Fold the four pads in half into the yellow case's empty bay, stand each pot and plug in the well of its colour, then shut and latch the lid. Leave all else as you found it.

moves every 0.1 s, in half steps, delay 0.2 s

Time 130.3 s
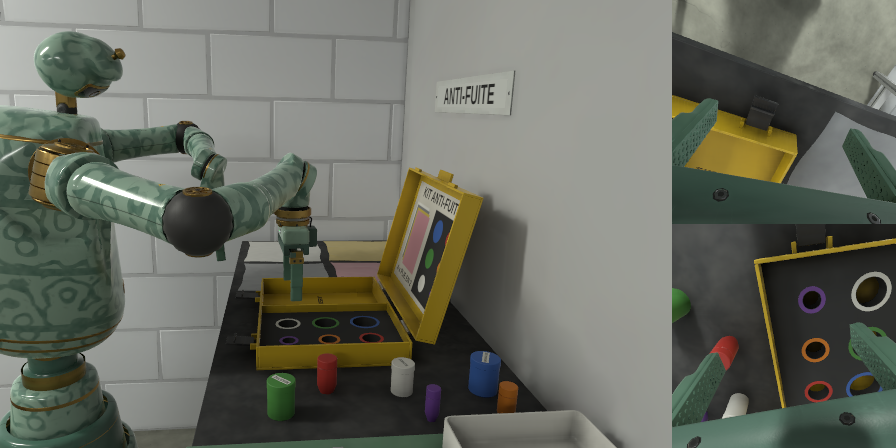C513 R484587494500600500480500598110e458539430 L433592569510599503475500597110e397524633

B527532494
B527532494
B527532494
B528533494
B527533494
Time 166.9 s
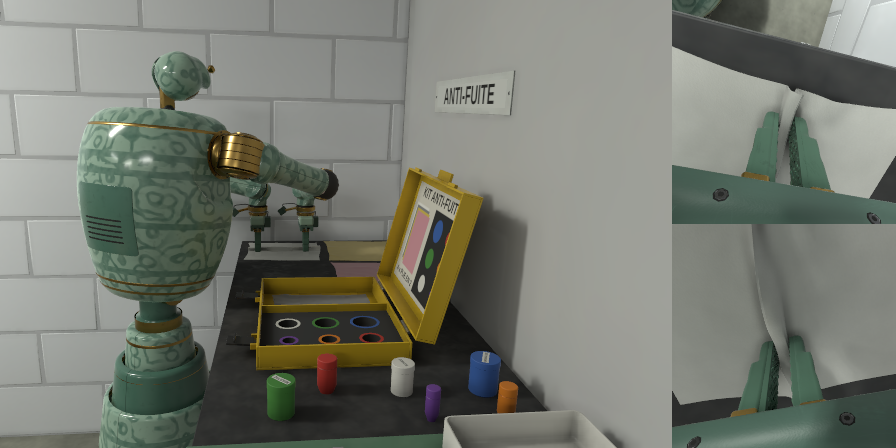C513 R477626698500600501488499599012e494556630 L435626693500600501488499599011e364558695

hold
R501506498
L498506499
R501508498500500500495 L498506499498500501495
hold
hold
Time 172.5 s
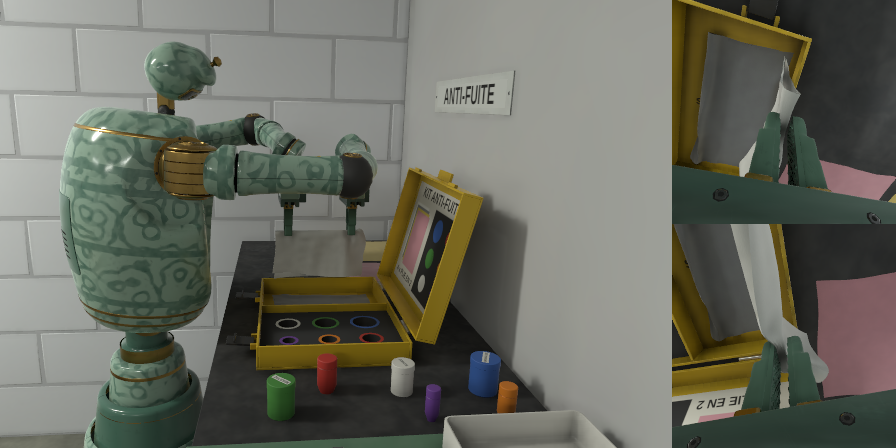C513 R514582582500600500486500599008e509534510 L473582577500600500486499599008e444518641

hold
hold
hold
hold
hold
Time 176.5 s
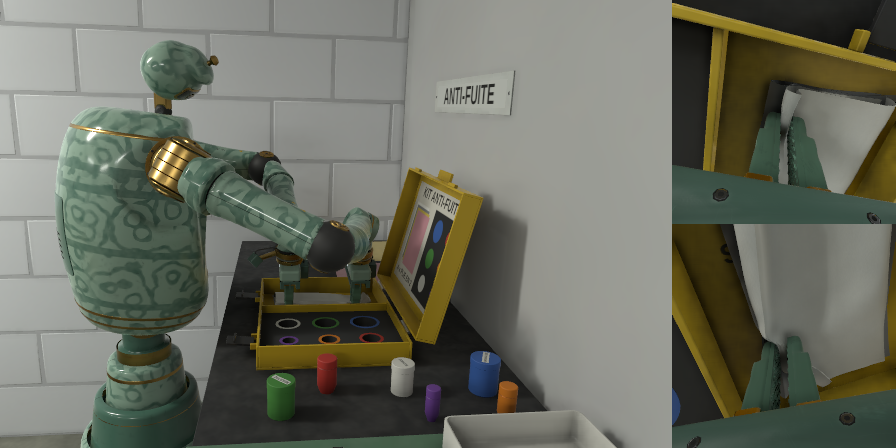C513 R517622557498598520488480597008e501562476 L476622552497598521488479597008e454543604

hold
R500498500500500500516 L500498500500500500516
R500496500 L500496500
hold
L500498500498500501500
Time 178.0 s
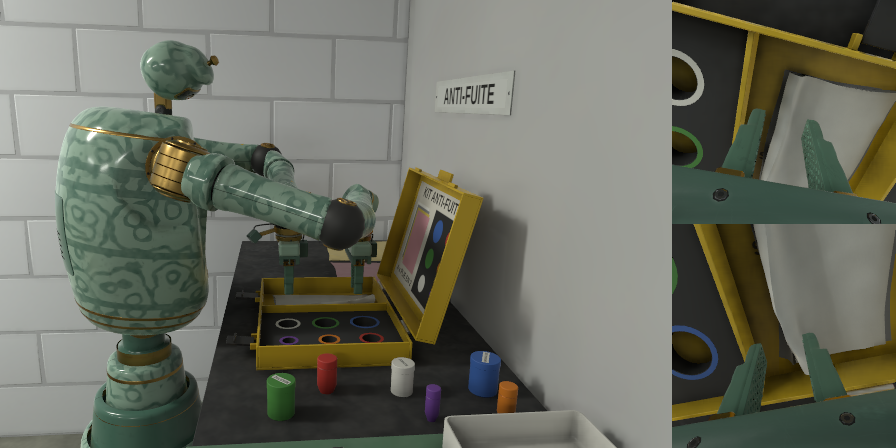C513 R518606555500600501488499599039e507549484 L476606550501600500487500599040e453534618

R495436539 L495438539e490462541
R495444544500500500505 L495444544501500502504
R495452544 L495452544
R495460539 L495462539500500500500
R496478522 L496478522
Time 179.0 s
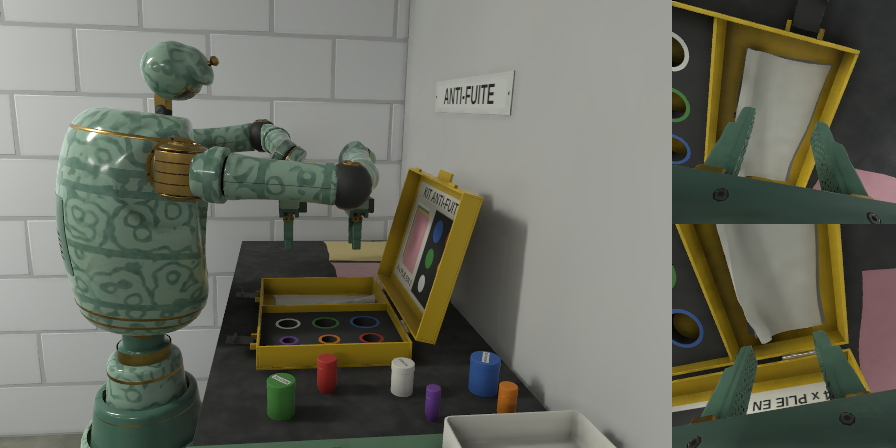C513 R516585569500600500487500599050e509536498 L474586564500600500488500599050e449521632

R498500499
hold
R499500498
hold
hold
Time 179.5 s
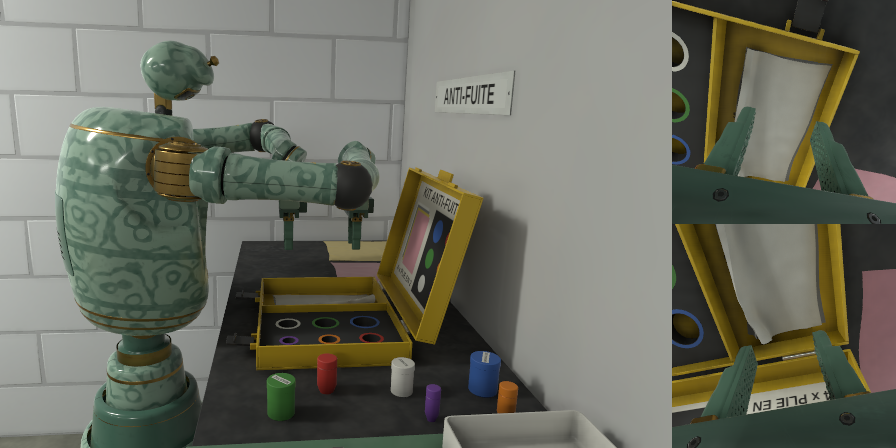C513 R516586569500600500487500599050e509536498 L474586564500600500488500599050e449521632

R504500480 L504500480
R508498458 L509500460
R511498448 L511498448
R510498451 L511498448
R509500453498500501500e495508458 L511498453
R509500455 L510498457
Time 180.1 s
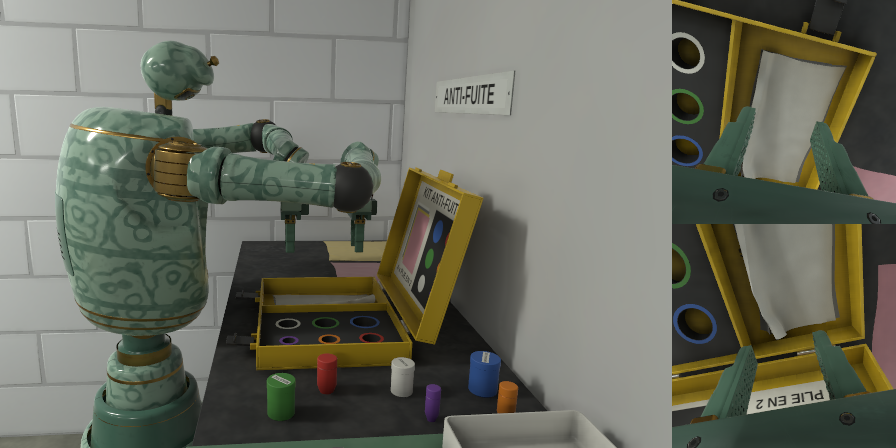C513 R518586562500600501488499599050e509536491 L476586557500600500488500599050e451521625

R506500471 L506500473
L501500489
hold
R499498502 L499498502500500500500
hold
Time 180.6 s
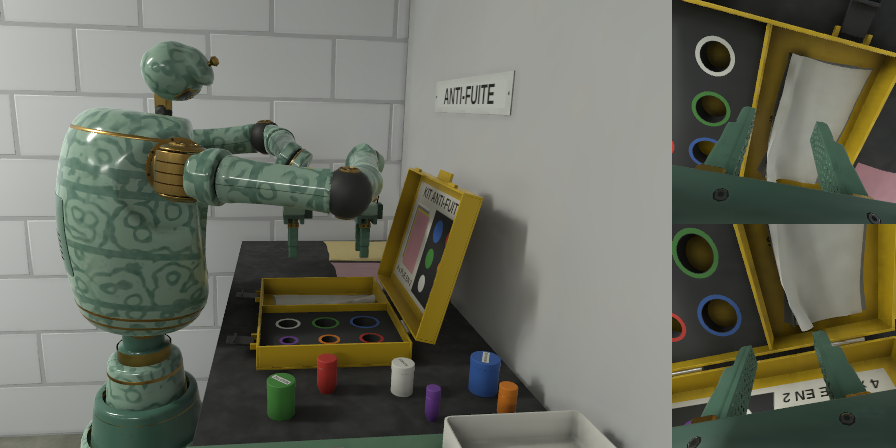C513 R520586553500600500488500599050e508537482 L478586548500600500488500599050e453522616

hold
hold
hold
B501501501
B503503504
B506507510
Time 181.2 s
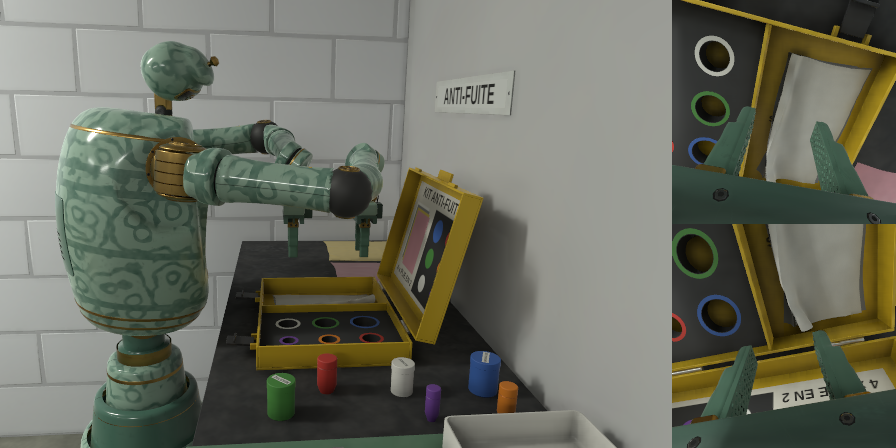C513 R520586553500600500488500599050e508537483 L478586549500600500488500599050e453521616

B509512515
B512516520
B514520525
B517523529
B519525532
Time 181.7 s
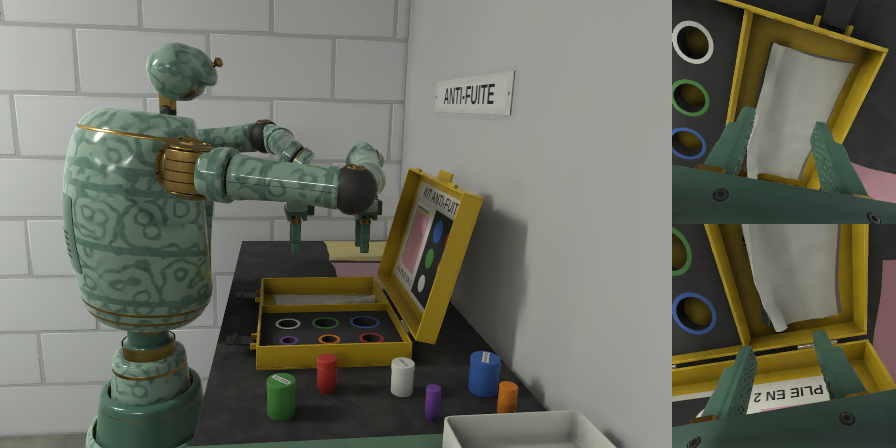C513 R520586565500600500483500599050e512537494 L479586559500600500483500599050e451521625

B521528535
B522530538
B523531540
B524532540
B524533541
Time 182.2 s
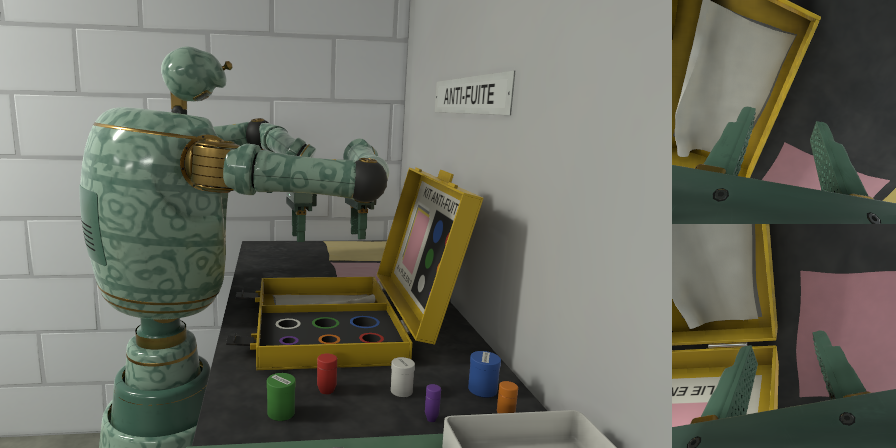C513 R519586599500600500471500596050e519537528 L479586588500600500471500596050e443521650

B524533541
B523532540
B522530538
B521528536
B519526533
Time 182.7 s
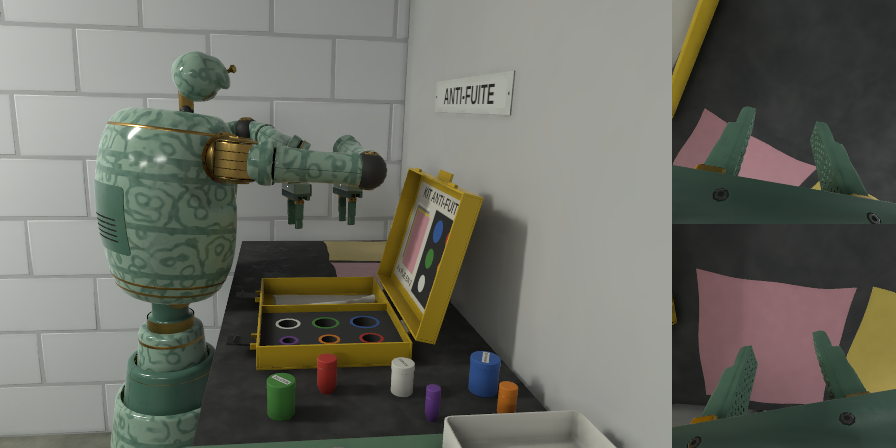C513 R511586641500600500456500590050e523537570 L473586623500600500456500590050e428521679

B517523529
B515520525
B513517521
B510513516
B507508510
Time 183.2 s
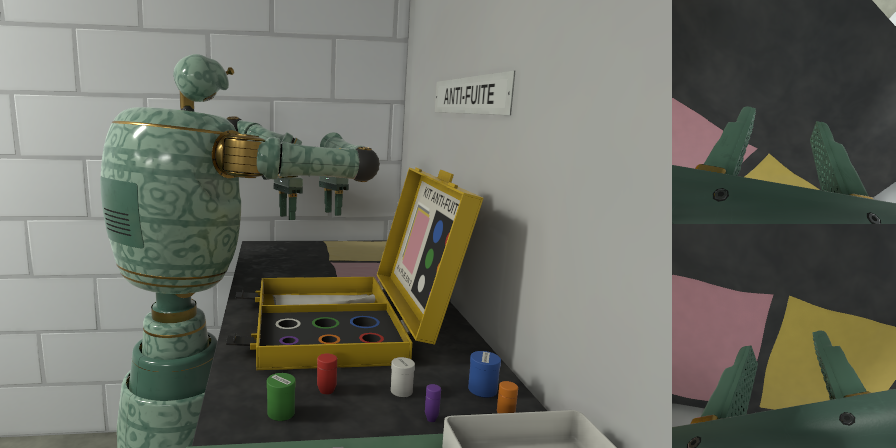C513 R500586673500600500445500584050e520537607 L464586651500600500445500584050e412521701

B503504505
hold
hold
hold
hold
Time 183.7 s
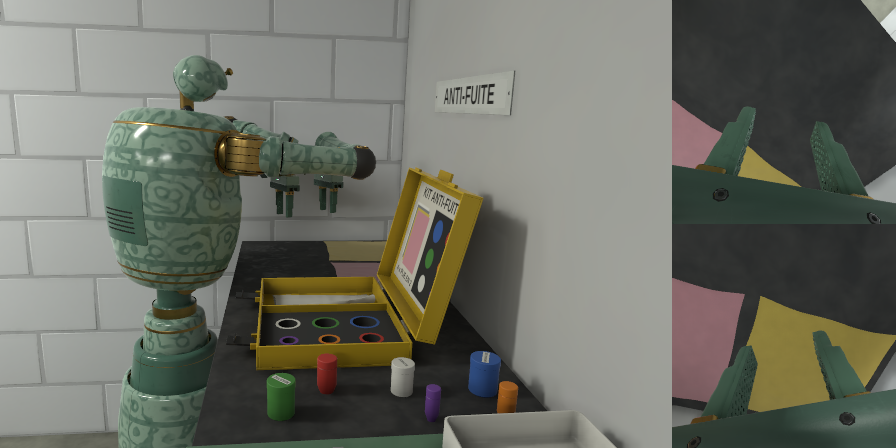C513 R497586680500600500443500582050e519537612 L462586657500600500443500582050e409521705

R522502504503506495500 L516504512503506495500
R544506507506514492500 L535506525506514492500
R554510511506516492500 L543510531506516492500
R556512512505516490500 L545512532505516490500
R557514514507518488500 L546514534505518488500
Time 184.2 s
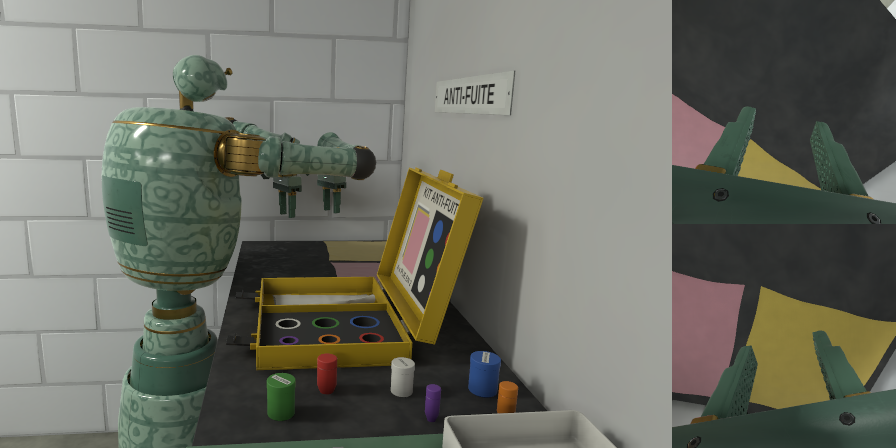C513 R501586681503600502447500585050e520538611 L466586659503600502447500585050e409523704

R557514516506518486500 L545516536506518486500
R558518518506518486500 L548518540506518486500
R558520520506516486500 L550520545506516486500
R558524524506516486500 L550524547505516484500
R554526527505516484500 L548526548505516484500
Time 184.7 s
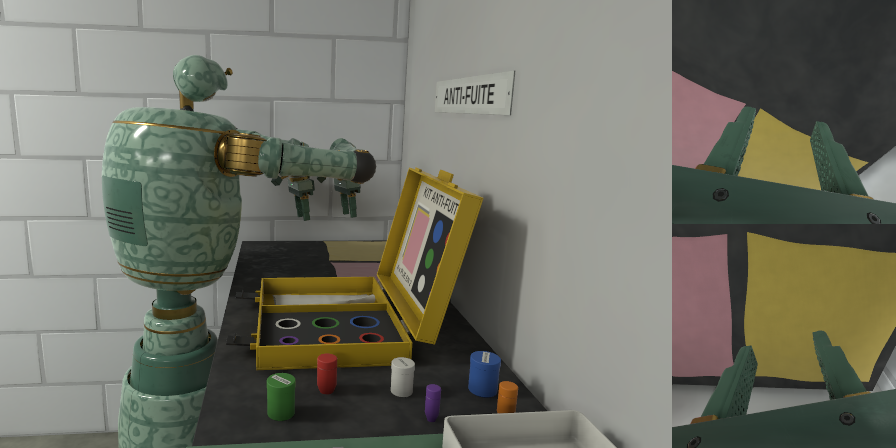C513 R519591686515599506464500593050e519541612 L480591671515599506464500593050e410532704

R553528530507516481500 L547530552505516482500
R550530535507516481500 L547534557505516482500
R547534538505514482500 L543536560505516482500
R543536539505514482500 L542538560504514480500
R538540536503512482500 L536540556503512482500
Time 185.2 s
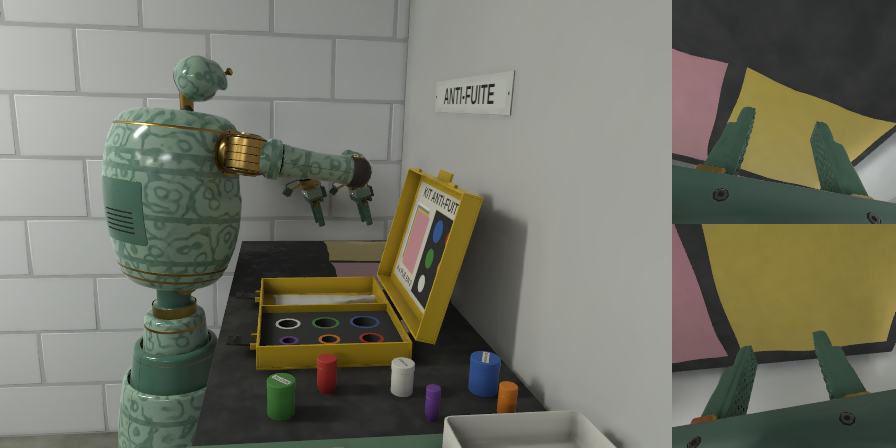C513 R533598693529595507477500597050e516545618 L492599684528596507477500597050e409541705

R533540532502508485500 L531540547502510485500
R527538527503504489500 L528540537502506487500
R522540523504502493500 L524540530501502491500
R518542518502502493500 L519540521500502494500
R517544514 L515542516501500496500
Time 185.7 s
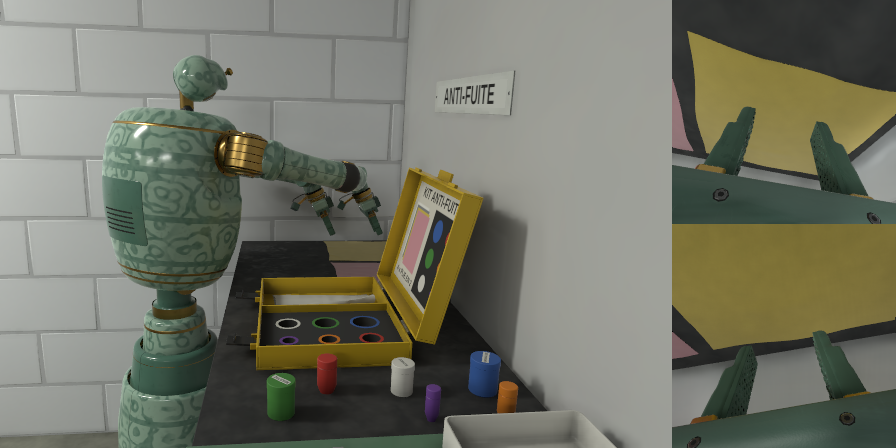C513 R543610703542591505487501599050e509550629 L501610698542591505487500599050e407551704

R514544512501498498500 L512546511
R511542509501498498500 L507544508501500498500
R504526505 L504526505
R499508502
hold
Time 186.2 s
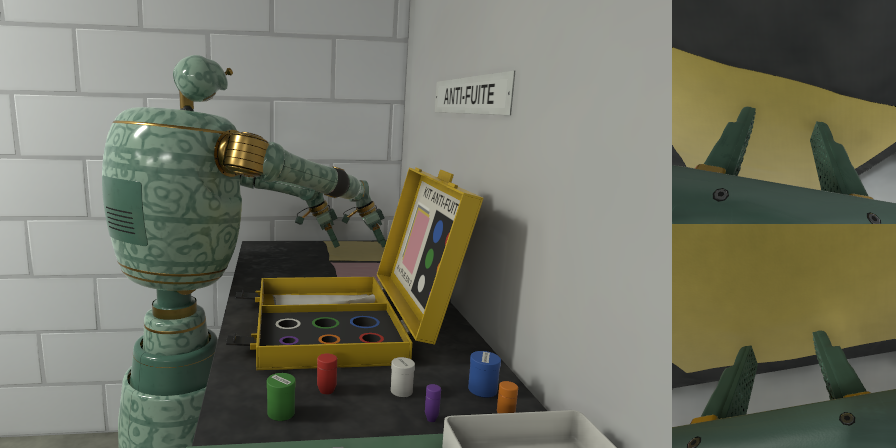C513 R548622706545589505488501599050e501555637 L505622703544590505488500599050e410557696

hold
hold
hold
R498498501
R499498502
hold
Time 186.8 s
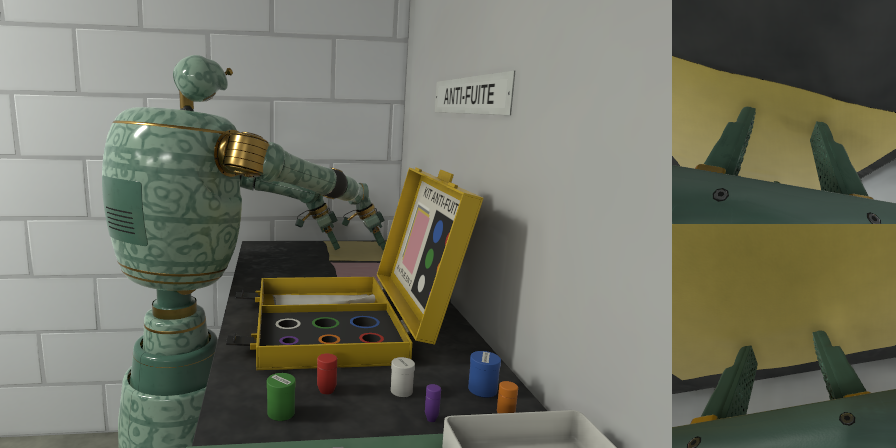C513 R548623707545589505487500599050e500556637 L505623703545589506488500599050e410558696

hold
hold
R498500499 L499500498
R498504499 L499502498
R500506500 L500506500
R500506500 L500506500
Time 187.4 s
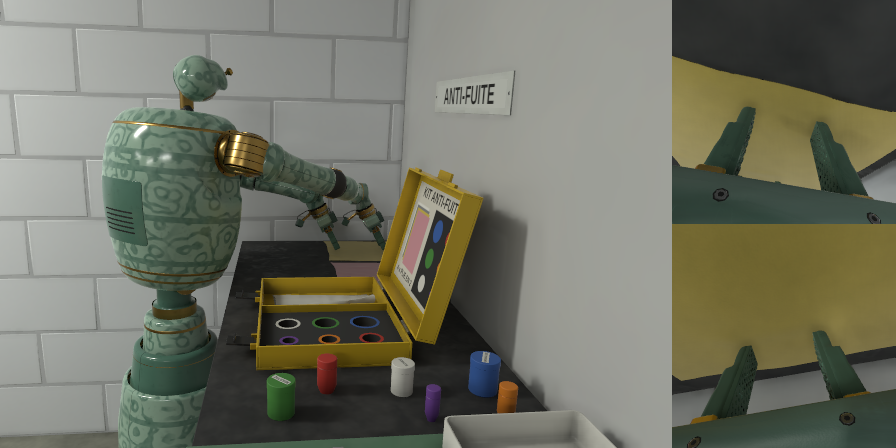C513 R548623707545589505487500599050e500556638 L505623703545589506487500599050e410558696

R499506498 L499506498
R499506498 L498506499
R500506500 L498506499
R499506498 L500506500
R499508498 L500508500
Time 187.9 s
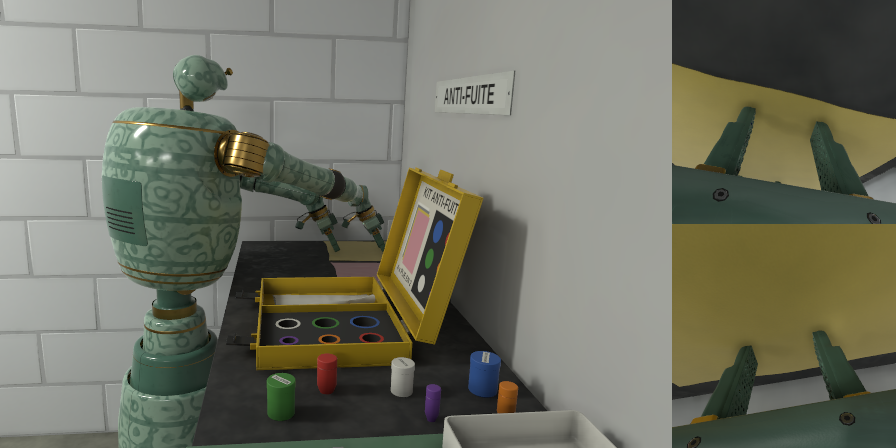C513 R548625707545589506487500599050e499557638 L505625703545589506487500599050e411558695

R500508500500500500500
hold
hold
R499508498498500501495 L500508500500500500495
hold
L498506501
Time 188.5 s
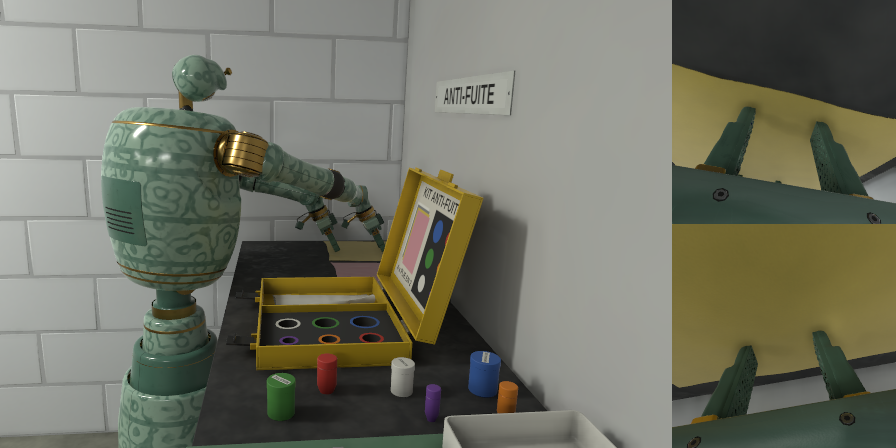C513 R548625707546589506487499599050e499557638 L506625703545589506488500599048e411559694

R499506498
R499506498498500501495 L499506502501500502495
hold
R501508496
hold
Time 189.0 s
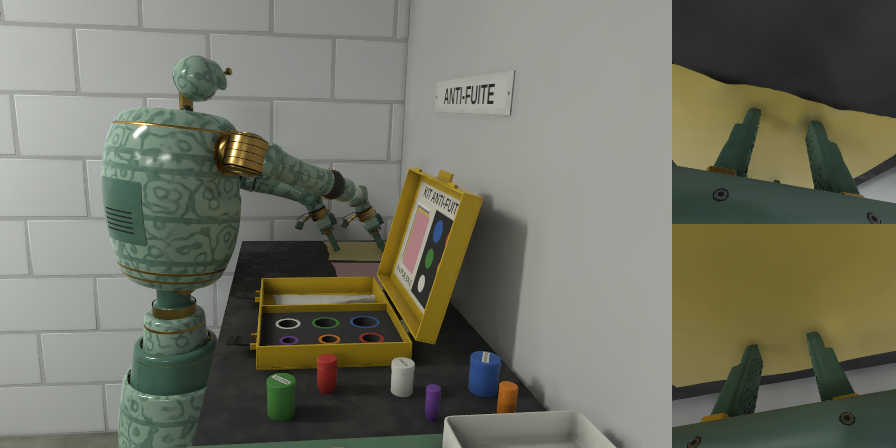C513 R548625707546589506487500599040e499557639 L506625703545589506488500599041e411559695

R501508496499500502495 L499506502500500500494
hold
R501508496498500501500
L498508501
R501508496498500501494 L498508501501498502495
hold
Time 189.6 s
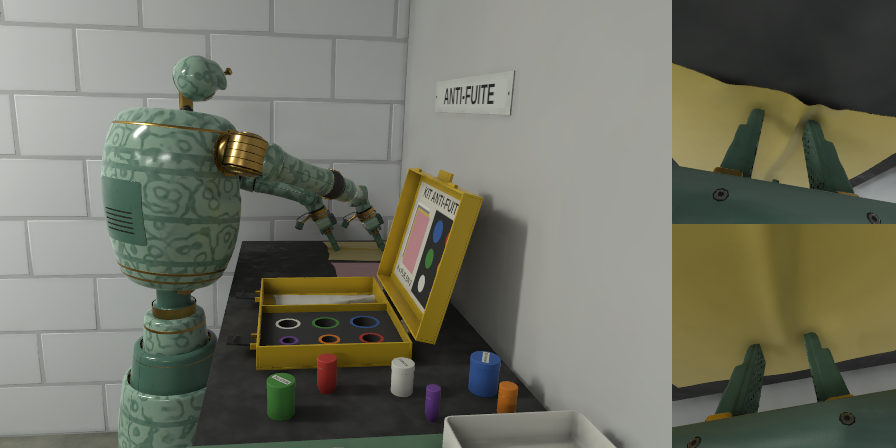C513 R548625707545589507487499599036e499557638 L505625703546589506488500599035e410559695

L499506502
hold
R501508496498500501495 L499506502501500502494
hold
hold
L500508500500500500500
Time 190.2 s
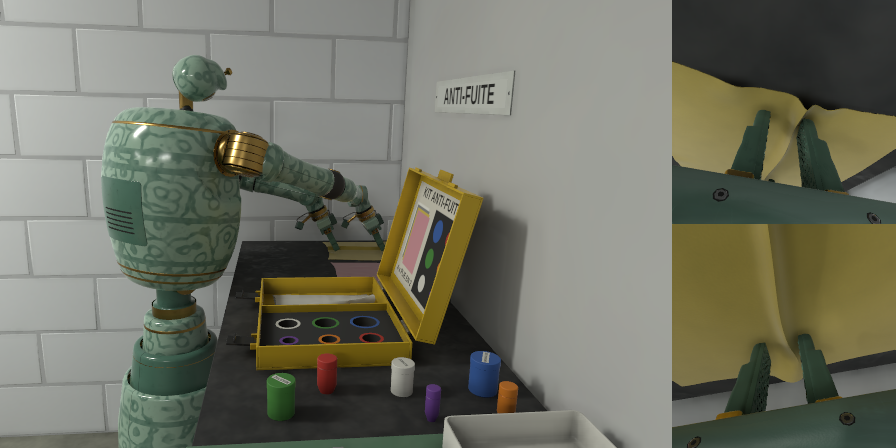C513 R548625707545589507487499599026e499557638 L505625703545589506487500599025e411559694

R501508496498502501494 L500508500500500500495
hold
L499506502
hold
R501510498498500501495 L499506502501500502494
R501508498
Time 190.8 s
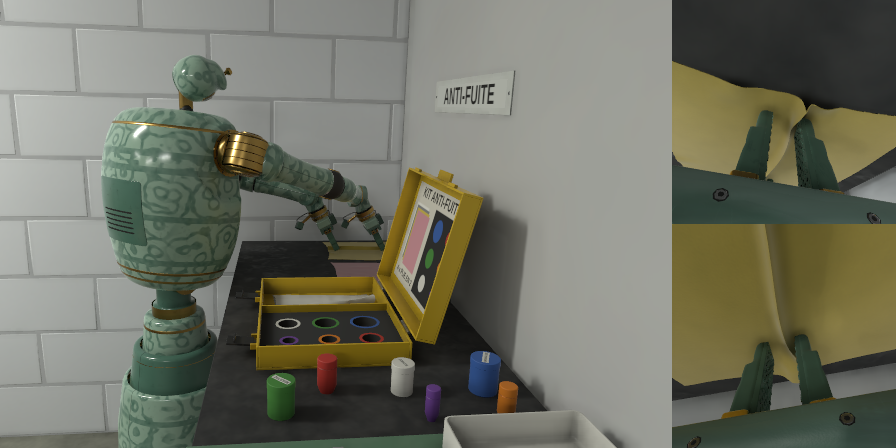C513 R548625707546589506488500599020e498557639 L505625703546589506487500599021e410559695

L500508500
R501508496501500502497
R501508496501500502494 L500506500500500500495
hold
R501508498498500501500
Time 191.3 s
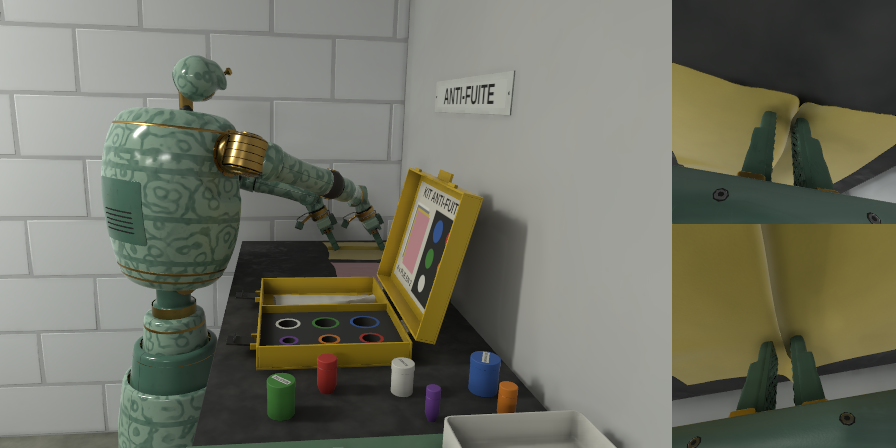C513 R548625707545589506487499599013e498557639 L505625703545589506487500599015e411559694

hold
R501508498500500500497 L499508498499500502497
L499508498499500502504
hold
L499506496
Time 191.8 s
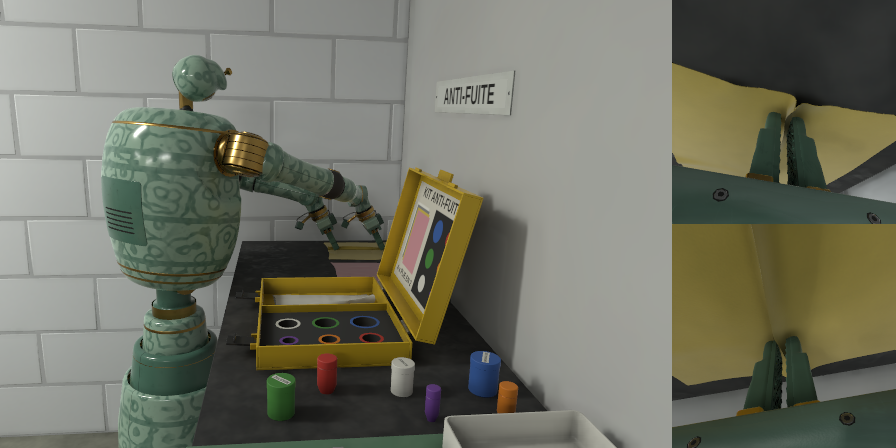C513 R548625707545589506487499599006e499557639 L505625703545589506487500599008e411559694

R501510496498500501495 L499506496500500500490
R501508496
L501506496
hold
hold
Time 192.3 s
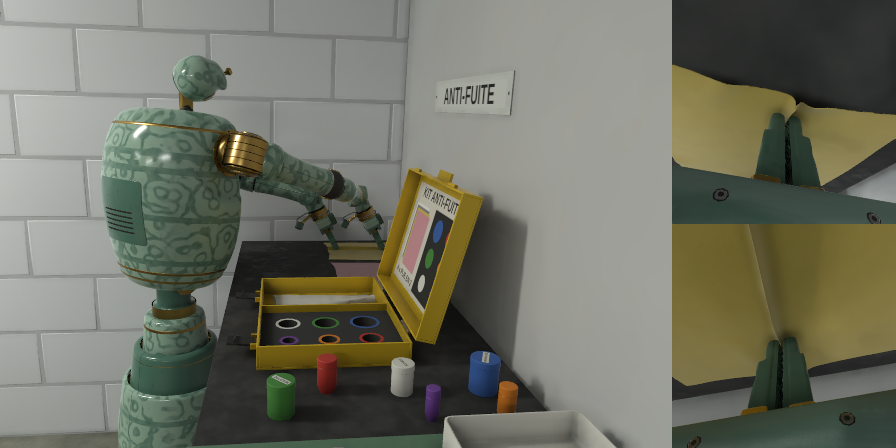C513 R548625707546589506487500599002e499557639 L505625703546589507487499599002e410559695

hold
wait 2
R501494496 L501492496498502501500
R500480494 L500478494
R498466494501502502500 L499466498
R494462495 L497462497
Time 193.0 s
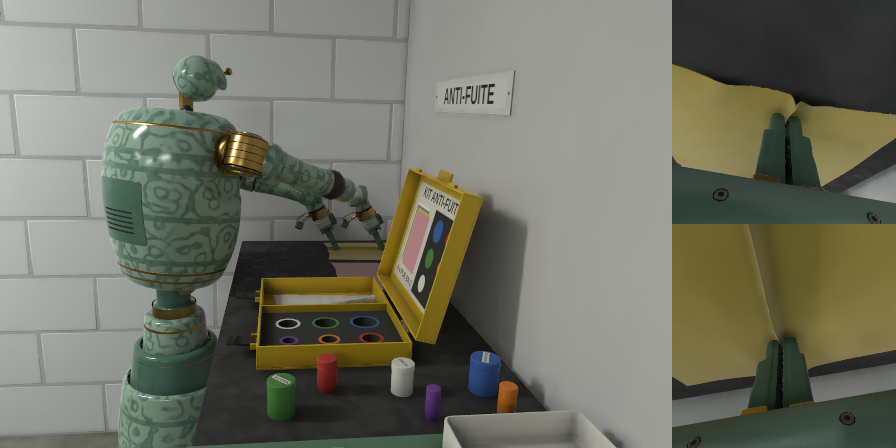C513 R548625707545589506487500599002e499557638 L505624703545589506488500599002e410559695

R494460495 L494460495
R494460494 L494460494
R493454492 L493454492
R492448488 L490448488499500502500
R485444486499498504500 L486442481497498505500
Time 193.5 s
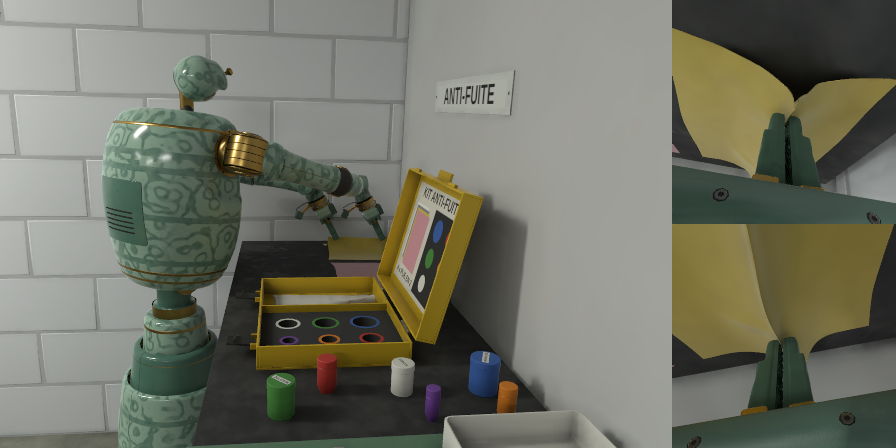C513 R547615706545589506488500599002e505553633 L505614702545589506488500599002e408555701

R480440483499498509500 L480440477498498507500
R475440480499498509500e522468476 L477440472500498508500e499458517
R472442477499498511500 L471444467499496511500
R467452475497496511500 L466452464497496511500
R463462474497494511500 L465460462497494511500
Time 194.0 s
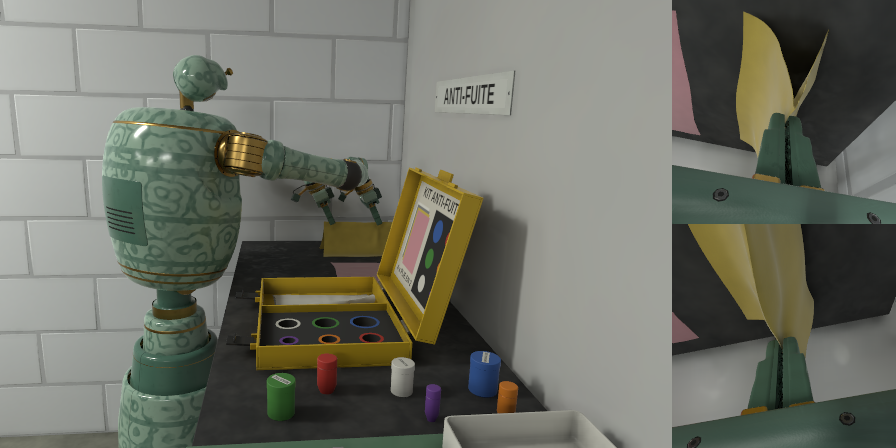C513 R542598701540591507486499599002e512545625 L500597696541591506486500599002e406544707

R457470476497492511500 L460468460498490513500
R451472475496488514500 L455472455498488513500
R444474475496486514500 L449476451498486513500
R440478476496484514500 L447478451498484513500
R439480477496482514500 L447480449496482514500
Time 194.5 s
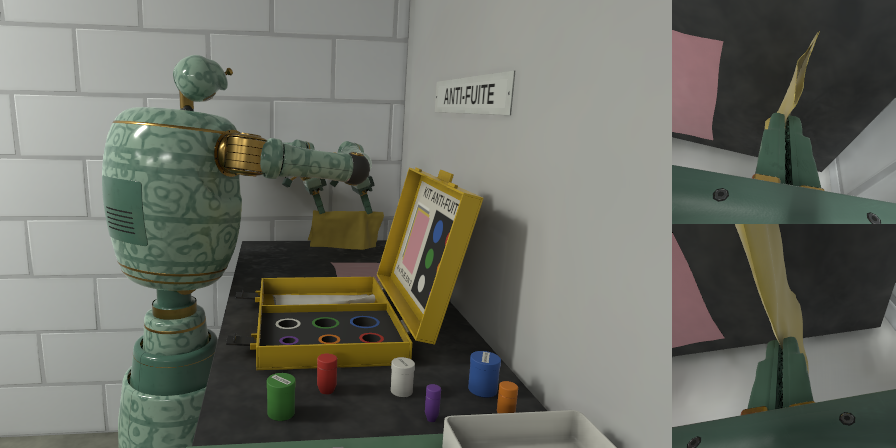C513 R530588694530595507477499597002e517541618 L489587684531595507478500597002e406536709

R437484478495480512500 L444482448494480514500
R435486478495478512500 L444486448495478512500
R435488478493478512500 L445488450495478512500
R435492478493480512500 L447492451493480512500
R435494478495480510500 L448494453493480512500
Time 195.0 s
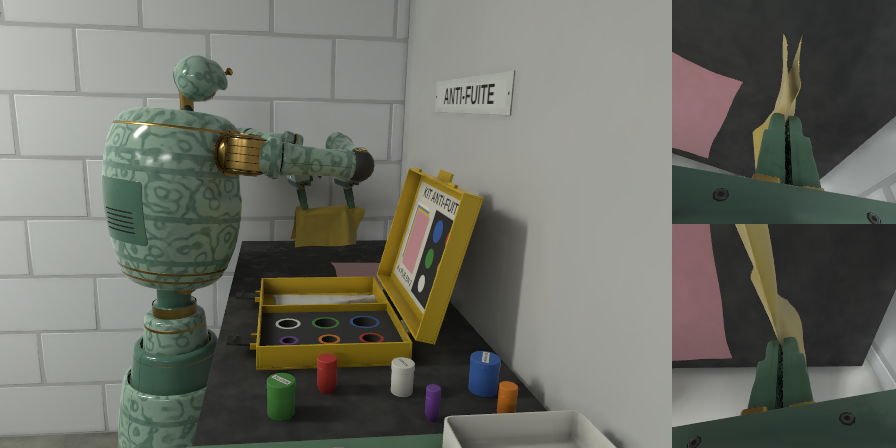C513 R515583688520598509462500592002e519539614 L476583672521598508462500593002e406528709

R435496478495480510500 L448496453493478511500
R440496481493480511500 L453496456495480510500
R461498489 L471498473496488507500
R486500496499496502500 L489500491
hold
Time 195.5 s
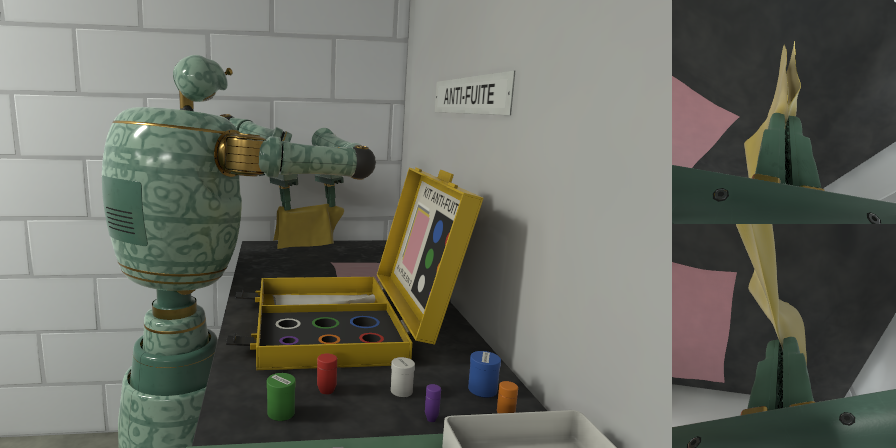C513 R498582682509599506445500584002e519537613 L463582660510599506445501583002e406519707

hold
hold
hold
hold
hold
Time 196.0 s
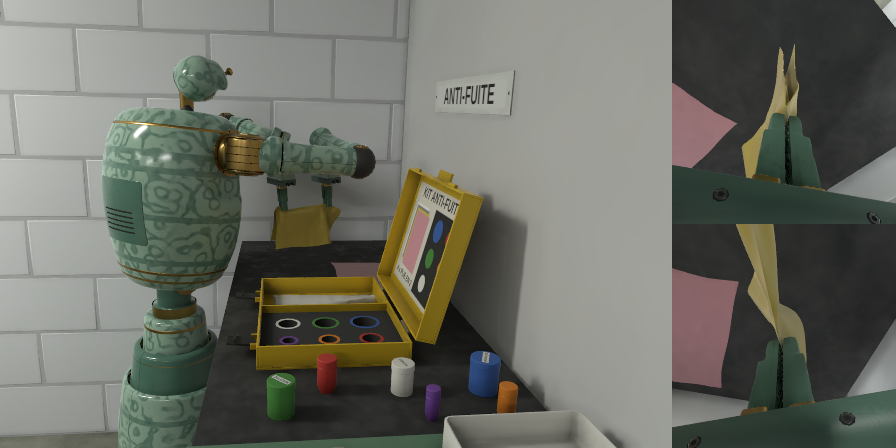C513 R496582682508600505444500583002e519537613 L461582658508600505444501583002e406519707

hold
hold
hold
B498499498
B494495492
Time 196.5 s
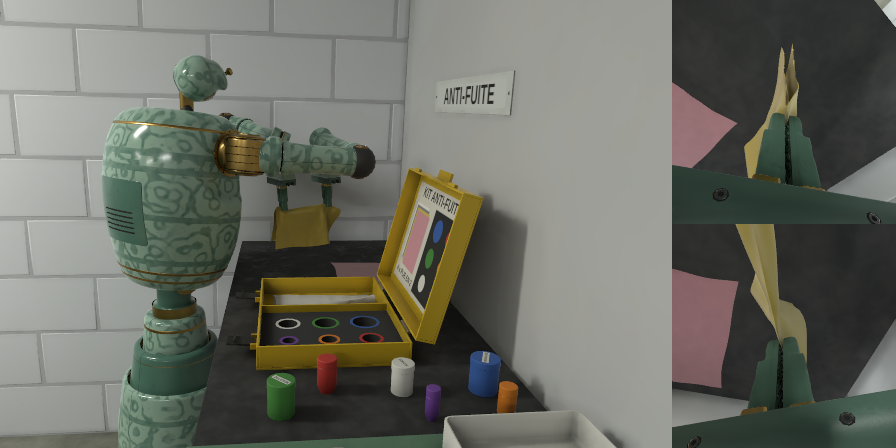C513 R496582682508600505444500583002e519537613 L461582658508600505444501583002e406519707

L499498496 B489490484
B484485477
R501498496 B479480471
B474477465
B471474460
